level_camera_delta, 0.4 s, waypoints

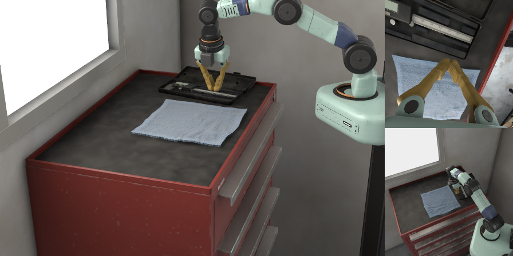R 55 633 1690, 8 98 17, 91 0 -40, 0. Camera 693, 0 41 91, 100 1 0

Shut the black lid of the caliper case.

R557485560456506527524
